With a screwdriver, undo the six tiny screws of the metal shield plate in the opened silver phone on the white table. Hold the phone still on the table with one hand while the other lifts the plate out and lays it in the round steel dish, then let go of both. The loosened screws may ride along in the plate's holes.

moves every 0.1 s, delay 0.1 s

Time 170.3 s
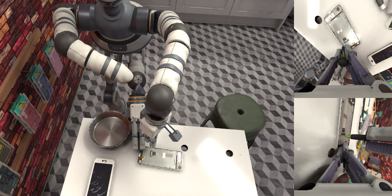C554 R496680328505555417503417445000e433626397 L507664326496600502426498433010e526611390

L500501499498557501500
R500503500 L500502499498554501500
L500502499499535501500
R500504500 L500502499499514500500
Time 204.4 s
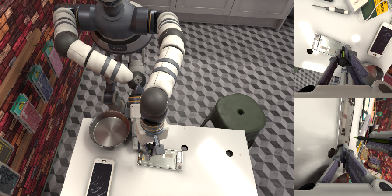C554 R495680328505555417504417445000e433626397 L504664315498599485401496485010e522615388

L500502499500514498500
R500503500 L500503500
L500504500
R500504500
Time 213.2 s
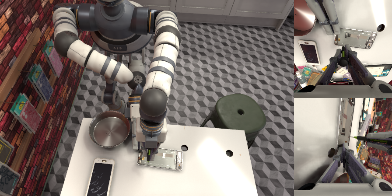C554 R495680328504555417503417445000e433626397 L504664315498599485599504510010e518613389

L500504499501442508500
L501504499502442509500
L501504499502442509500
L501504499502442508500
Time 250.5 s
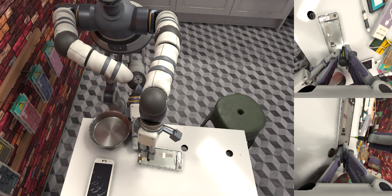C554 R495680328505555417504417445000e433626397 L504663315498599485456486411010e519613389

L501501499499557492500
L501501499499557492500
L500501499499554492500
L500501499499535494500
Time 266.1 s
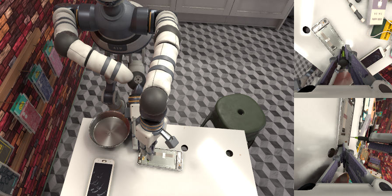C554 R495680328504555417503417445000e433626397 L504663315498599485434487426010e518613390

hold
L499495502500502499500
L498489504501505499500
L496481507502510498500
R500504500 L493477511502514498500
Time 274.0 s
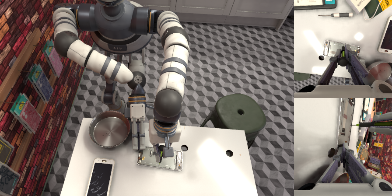C554 R495680328505555417504417445000e433626397 L514664314499599484400498493010e524614389

L500503500
L500503499
L500504500
R500504500
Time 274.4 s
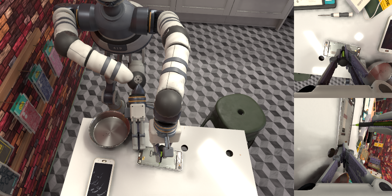C554 R495680328505556417504417445000e433626397 L514664314499599484400498493010e525613389

hold
L500504499
hold
L500504499501500500500
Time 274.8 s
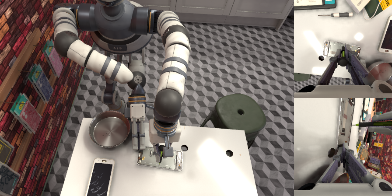C554 R495680328505555417503417445000e433626397 L514664314499599484400498493010e525613389

hold
hold
hold
L500504500501477504500
L499504500501455507500
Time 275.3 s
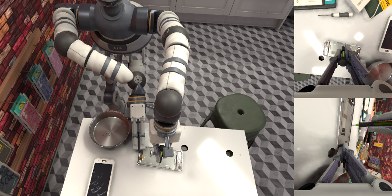C554 R495680328505555417503417445000e433626397 L514664314499599484400498493010e525614389

L499504500501444509500
L499504500501443509500
L499504500501442510500
L499504500501442509500
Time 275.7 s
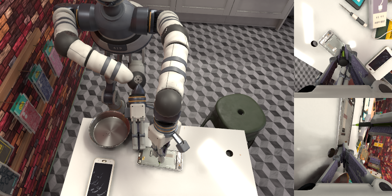C554 R495680328504555417503417445000e433626397 L514664314499599484429488431010e524612390

L499504500501443509500
L499504500501442509500
L499504499501442510500
L499504499502443510500
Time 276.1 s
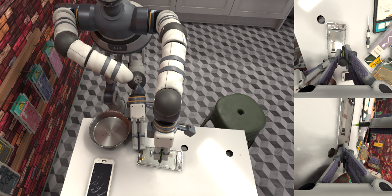C554 R495680328504555417503417445000e433626397 L514664314499599483504484401010e523611390

L498504499501443509500
L498504499501442509500
L499504499501442510500
L499504499501443510500
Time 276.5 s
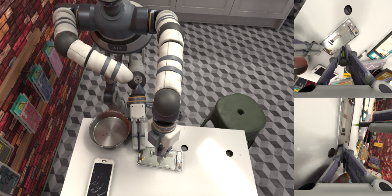C554 R495680328504555417503417445000e433626397 L513664314500599484576489435010e520611390

L499504499501442510500
L499504499501443509500
L499504498502442510500
L499504498502443509500
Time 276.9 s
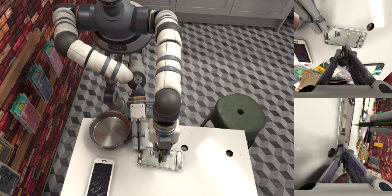C554 R495680328504555417503417445000e433626397 L513664314499599483599503511010e519611390

L499504499501442510500
L500504499500442510500
L500504499501442510500
L500504499501442510500
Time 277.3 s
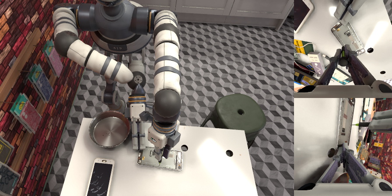C554 R495680328504555417503417445000e433626397 L513664314499599484560514579010e517612390

L499504499501442509500
L500503499501442509500
L500503499501442510500
L500503499501442510500
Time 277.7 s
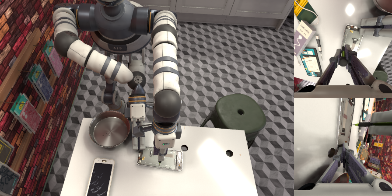C554 R495680328504555417503417445000e433626397 L514664314500599484482516597010e516613390

L499503499501443509500
L499503499501447509500
L499501500500465506500
L499498500500489502500
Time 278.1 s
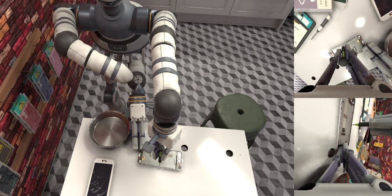C554 R495680328504555417503417445000e433626397 L514664314500599484417508555010e515614390

L499498499500520497500
L499498499500543494500
R500503500 L500500499500555492500
L499501499500556491500
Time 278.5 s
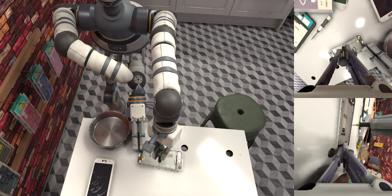C554 R495680328504555417503417445000e433626397 L514664313499599484428510568010e515613390

L500501499499556491500
L499500500499557491500
L499500500499558491500
L499500500500557491500
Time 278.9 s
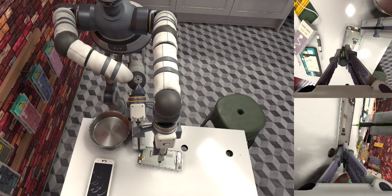C554 R495680328504556417504417445000e433626397 L513664313499599484501516599010e516613390

R500504500 L500500500500557491500
L500500501500557491500
L500501501500557491500
L500501500499556491500
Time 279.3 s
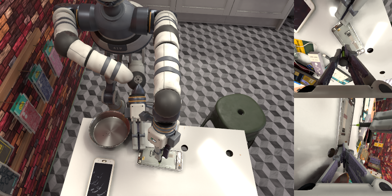C554 R495680328504556417504417445000e433626397 L513664314499599484574511566010e517613390

L500501500499557491500
L500500500500557491500
L500500500500557491500
L500500500500557491500
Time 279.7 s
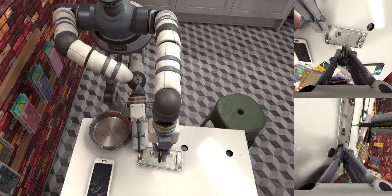C554 R495680328505555417504417445000e433626397 L513664314499599484600499491010e519612390

L500500500499557491500
R500503500 L501501500499556491500
L501501500499557491500
L501500500500556491500
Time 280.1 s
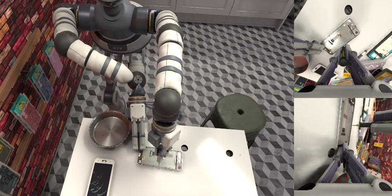C554 R495680328505556417504417445000e433626397 L513664314499599484561488422010e520612390

L501500500500557491500
L501500499499557491500
L501501499499557491500
L500500499499557491500
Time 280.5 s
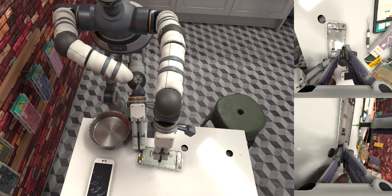C554 R495680328505556417504417444000e433626397 L514664314499599484484484402010e522612390

R500504500 L500500499500557491500
L500500499500557491500
L501501499499557491500
L501502499499553492500
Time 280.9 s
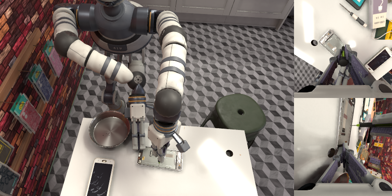C554 R495680328505555417504417445000e433626397 L514664314499599485417491445010e523613389

L500502499499535495500
R500503500 L500503499
L500503499
L500504500
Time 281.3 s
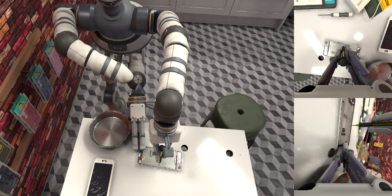C554 R495680328505556417504417445000e433626397 L514664314499599484400497493010e524613389

hold
R500504500 L500504499501500500500
hold
hold
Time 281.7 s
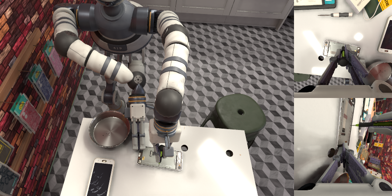C554 R495680328505555417504417445000e433626397 L514664314499599484400497493010e525613389

hold
L500504500501477503500
L500504500501455507500
L500504500501443509500
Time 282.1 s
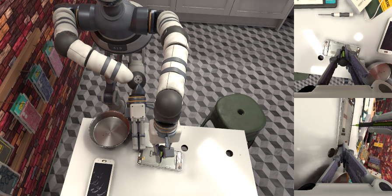C554 R495680328505555417503417445000e433626397 L514664314499599484402496483010e524613389

L500504500501442509500
L499504500501442509500
L499504500501442508500
L499504500502442509500
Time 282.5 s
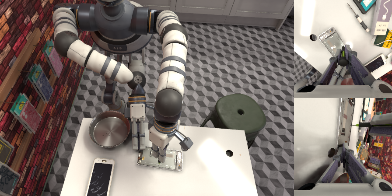C554 R495680328505555417503417445000e433626397 L514664314499599484444486418010e523612390

L500504500502442509500
L500504500501441509500
L499504500501442509500
L500504499502442509500
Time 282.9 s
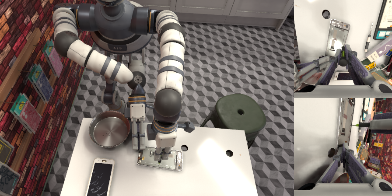C554 R495680328505555417503417445000e433626397 L513664314499599484523484404010e521611390

L500504499502442509500
L499504499502441509500
L500504499501441509500
L500504499501442509500
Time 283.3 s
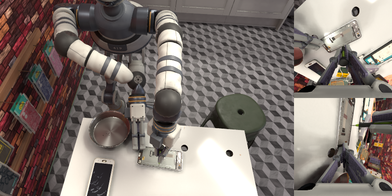C554 R495680328505555417503417445000e433626397 L513664314499599484587493451010e519611390

L500504499501442509500
L500504499502442509500
L500504499502442509500
L500504499501442509500
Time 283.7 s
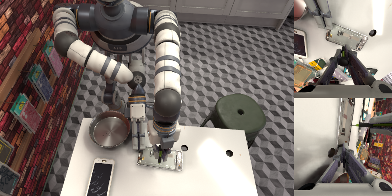C554 R495680328505555417503417445000e433626397 L513664314499599484595506530010e518612390

L500504499501442509500
L501504499502442509500
L501504499502442509500
L501504499501441509500
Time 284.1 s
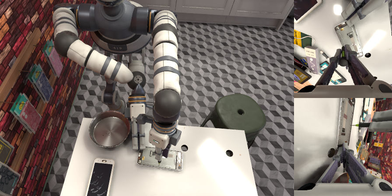C554 R495680328504555417503417445000e433626397 L513664313499599484543515589010e516613390

L501504500501442509500
L501504500501443509500
L501504500502442509500
L500504500502442509500
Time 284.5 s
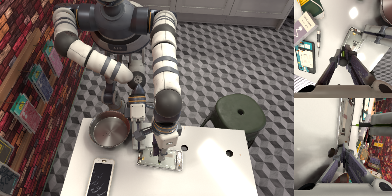C554 R495680328504555417503417445000e433626397 L513664313498599483462515591010e515612390

L500504500502445508500
L500501500501464505500
L500499500501489501500
L500499500500519497500
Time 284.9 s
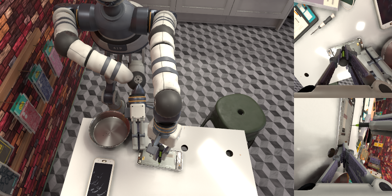C554 R495680328504555417503417445000e433626397 L514664313499599484411506546010e514613390

L500499499500542494500
R500503500 L500500499499554492500
L499501499499557491500
L499500499499558491500
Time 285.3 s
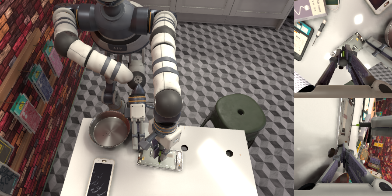C554 R495680328504556417504417445000e433626397 L514664313499599484442512581010e515614389

L499500500500556491500
R500504500 L500500500500556491500
L499500500499557491500
L499500500499557491500
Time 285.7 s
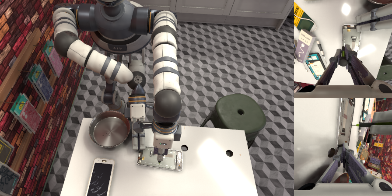C554 R495680328504556417504417445000e433626397 L513664313499599484521515597010e516614389

L499501500500556491500
L500501500500557491500
L501501501500557491500
L500500501499556491500
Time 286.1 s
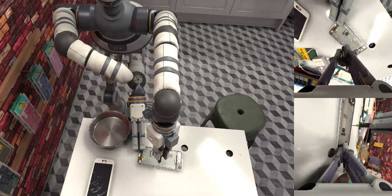C554 R495680328505555417504417445000e433626397 L513664314499599485586509550010e517613389

R500503500 L500500501499556491500
L500500500499556491500
R500504500 L501500500500556491500
L501500500500556491500
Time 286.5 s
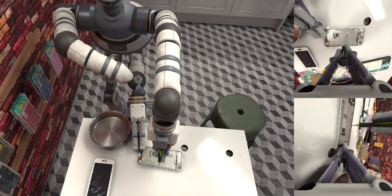C554 R495680328504556417504417445000e433626397 L513664314499599484596496472010e518611390

L501501500500557491500
L500501500499557491500
R500503500 L500500500499556491500
L500500499499556491500
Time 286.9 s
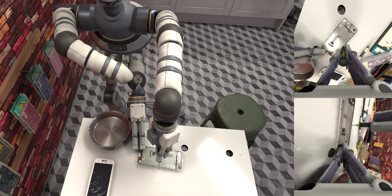C554 R495680328505555417504417445000e433626397 L513664314499599484545487412010e520612390

L501500499500557491500
L501501499500557491500
L501501499499556491500
L500500499499556491500
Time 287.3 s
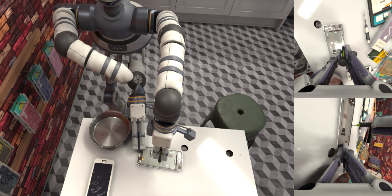C554 R495680328505556417504417445000e433626397 L514664314499599484466485407010e522612390

L500499499499557491500
R500504500 L501501499500557491500
L501502499500553492500
L500502499500534495500
